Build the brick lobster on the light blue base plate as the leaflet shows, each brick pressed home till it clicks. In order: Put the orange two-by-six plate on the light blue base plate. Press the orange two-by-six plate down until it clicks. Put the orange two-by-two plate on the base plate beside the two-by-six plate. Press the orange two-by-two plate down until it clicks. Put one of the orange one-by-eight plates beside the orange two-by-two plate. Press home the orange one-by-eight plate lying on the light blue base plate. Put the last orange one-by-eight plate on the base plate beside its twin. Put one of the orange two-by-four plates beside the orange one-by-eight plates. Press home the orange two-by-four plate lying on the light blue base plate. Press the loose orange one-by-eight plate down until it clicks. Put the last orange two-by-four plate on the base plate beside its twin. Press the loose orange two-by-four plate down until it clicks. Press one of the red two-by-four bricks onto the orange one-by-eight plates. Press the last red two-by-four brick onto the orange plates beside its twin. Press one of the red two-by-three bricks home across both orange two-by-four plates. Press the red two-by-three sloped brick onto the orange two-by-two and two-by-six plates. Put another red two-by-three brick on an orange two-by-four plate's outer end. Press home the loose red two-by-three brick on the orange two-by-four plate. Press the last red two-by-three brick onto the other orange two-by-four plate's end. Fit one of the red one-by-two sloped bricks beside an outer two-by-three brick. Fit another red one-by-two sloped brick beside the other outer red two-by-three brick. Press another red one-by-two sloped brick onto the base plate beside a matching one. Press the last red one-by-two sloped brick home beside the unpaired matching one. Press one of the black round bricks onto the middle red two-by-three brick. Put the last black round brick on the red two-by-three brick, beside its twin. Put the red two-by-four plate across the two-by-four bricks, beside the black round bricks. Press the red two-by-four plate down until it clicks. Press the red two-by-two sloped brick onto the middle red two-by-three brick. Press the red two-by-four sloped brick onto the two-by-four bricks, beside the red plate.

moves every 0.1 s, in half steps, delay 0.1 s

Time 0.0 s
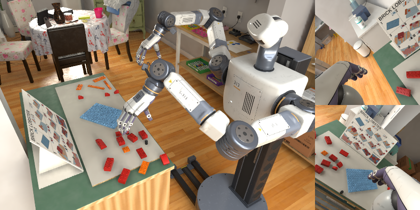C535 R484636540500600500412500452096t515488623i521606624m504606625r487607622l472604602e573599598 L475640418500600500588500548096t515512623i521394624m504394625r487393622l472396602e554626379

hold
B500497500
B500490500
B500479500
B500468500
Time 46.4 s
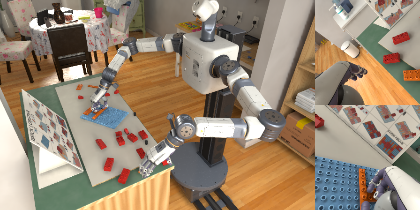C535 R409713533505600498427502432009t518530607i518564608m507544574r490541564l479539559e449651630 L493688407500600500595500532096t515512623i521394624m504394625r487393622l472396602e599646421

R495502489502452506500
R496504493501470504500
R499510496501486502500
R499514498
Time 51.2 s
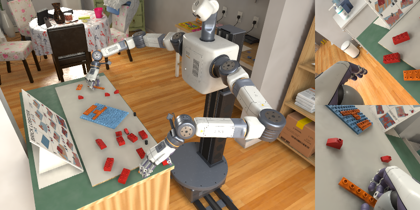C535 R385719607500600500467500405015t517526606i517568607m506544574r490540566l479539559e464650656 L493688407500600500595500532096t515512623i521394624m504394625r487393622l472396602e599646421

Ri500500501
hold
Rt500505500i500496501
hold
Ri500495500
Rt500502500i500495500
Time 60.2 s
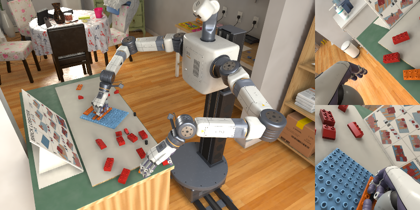C535 R414715527499600499458498409003t517534603i519561604m506543571r490540563l479539557e448649626 L494688407500600500595500532096t515512623i521394624m504394625r487393622l472396602e599646421

R501494504t501498502m500500497r500500497l501501498
R500494500i499502502m500500497l500501498
R500496500t500496502i499503502m500500505r500500504l500500504
hold
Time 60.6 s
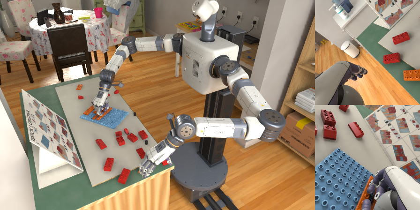C535 R414714527500600500459500409005t518533605i518562607m506543568r490540561l479540555e448649627 L493688407500600500595500532096t515512623i521394624m504394625r487393622l472396602e599646421

Rr500501504
R493500489i500501500r500500502
R486496473
R484494465
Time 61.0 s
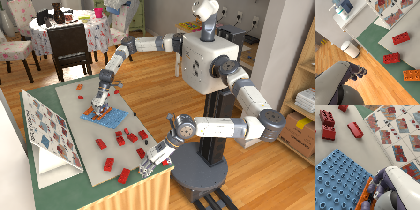C535 R413713526500600500459500409009t518530607i518564608m506543574r490540566l479539559e447649626 L493688407500600500595500532096t515512623i521394624m504394625r487393622l472396602e599646421

R485496467
R490502480
R496510493e497496488
R499518498e501504496
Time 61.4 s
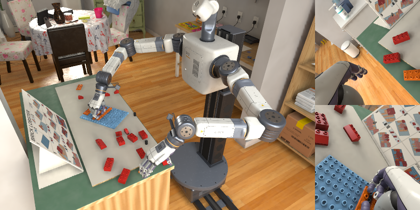C535 R411713520500600500459500409009t518530607i518564608m506543574r490540566l479539560e446649619 L493688407500600500595500532096t515512623i521394624m504394625r487393622l472396602e599646421

R500524500e501510498
R501534502e501512498
R501542502
R501550502
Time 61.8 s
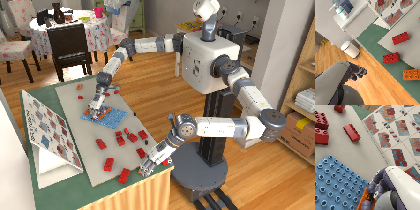C535 R411714520499600499459498409007t518531605i518563606m506543574r490540566l479539560e446649619 L494688408500600500595500532096t515512623i521394624m504394625r487393622l472396602e599646421

R501558504t499498503i499501503
R501560504505500497500i499502504
R501558504509500495500t500497504
R501546504i499503505
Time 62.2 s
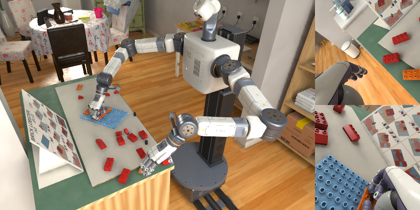C535 R410715519498600498458497409006t517532603i518562605m507543574r490540566l479539560e446650618 L495687408500600500595500532096t515512623i521394624m504394625r487393622l472396602e599646421

R502530506505500497500t500496505i498504506
R502514508501500498500t500496505i498505506
R502500508t500495505i498506506
R502496506t500495505i498506505
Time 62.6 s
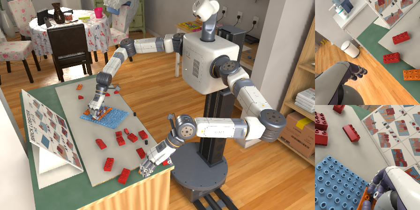C535 R411714520500600499458499409007t517531606i518562608m507543574r490540566l479539560e446649619 L494688407500600500595500532096t515512623i521394624m504394625r487393622l472396602e599646421

Rt501496503i499505503
Rt501498501
R500504500t501499500i500502500
hold
Rt500501499i500501499
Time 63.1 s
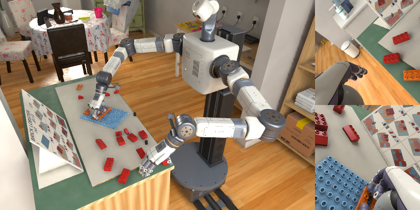C535 R411713520500600500458500409013t518527609i517567610m507543574r490540566l479539560e446649619 L493688407500600500595500532096t515512623i521394624m504394625r487393622l472396602e599646421

R500506500t500502498i500500499
R500510500t500502498
R500518500t500502498i500499499
R501528502
R501538502i500499500
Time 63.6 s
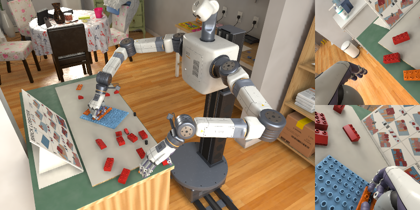C535 R411714520500600499458499409011t518529607i517566608m507543574r490540566l479539560e446649619 L493688407500600500595500532096t515512623i521394624m504394625r487393622l472396602e599646421

R501548504
R501556504t500502501i500499502
R501564504t500501503
R502566506507498496500
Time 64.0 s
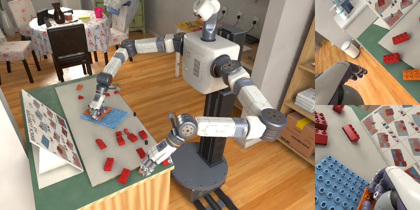C535 R410715520498600497458497409009t518530603i518565605m507543574r490540566l479539560e446651619 L494688408500600500595500532096t515512623i521394624m504394625r487393622l472396602e599646421

R502566506511498495500i499500504
R502552506t500499505i499500505e499506490
R502534508505500497500t500498506i499501506e501500502
R502518508t500498506i499502507
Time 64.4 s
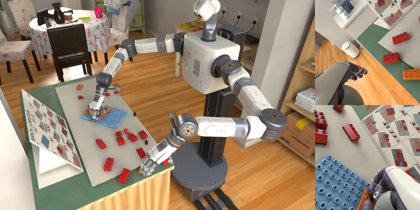C535 R410715519499600499458499409007t517532603i518563605m507543574r490540566l479539560e446650618 L494688408500600500595500532096t515512623i521394624m504394625r487393622l472396602e599646421

R502502508t500497505
R502498508i499503505
Rt500497502
Rt500498500i499501501
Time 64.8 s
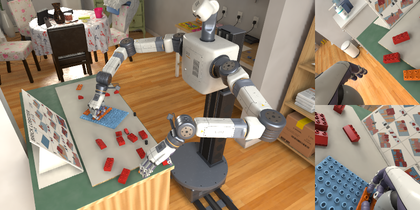C535 R411713520500600500458500409009t517530609i517564610m507543574r490540566l479539560e446649619 L493688407500600500595500532096t515512623i521394624m504394625r487393622l472396602e599646421

Rt500500498
Ri500501499
Rt500501498
R499506502500500500500i500500499
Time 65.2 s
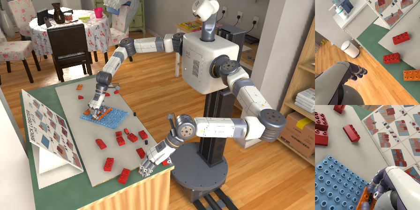C535 R411713520500600500458500409010t517529607i517565610m507543574r490540566l479539560e446649619 L493688407500600500595500532096t515512623i521394624m504394625r487393622l472396602e599646421

R501508502i500500499
R501516502
R501528502
R501538502
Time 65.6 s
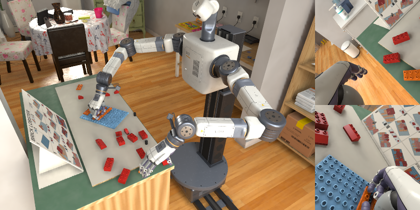C535 R411714520499600499458499409010t517529606i518564607m507543574r490540566l479539560e446649619 L494688407500600500595500532096t515512623i521394624m504394625r487393622l472396602e599646421

R501548502i500500501
R501556504t500501501
R501564504t500500503
R501568504507498496500t501499504i499501504
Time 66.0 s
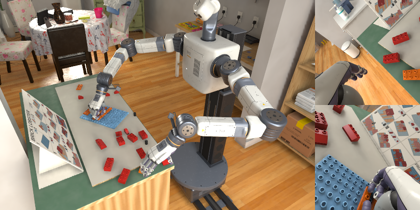C535 R410715520498600497458497409008t517531603i518564605m507543574r490540566l479539560e446650619 L494688408500600500595500532096t515512623i521394624m504394625r487393622l472396602e599646421

R501566504511498495500
R502554506t501497506i499502506
R504536507505500497500
R504520507t501496506i498504507
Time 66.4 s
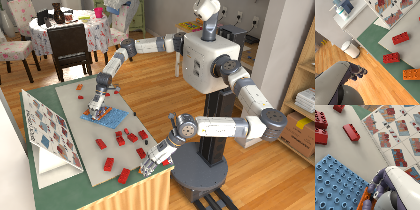C535 R410714519498600499458499409006t517532604i518562605m507543574r490540566l479539560e446650618 L494688408500600500595500532096t515512623i521394624m504394625r487393622l472396602e599646421

R504504507t501495506e500490506
R504498507t501494505i498505505
R501502504
hold
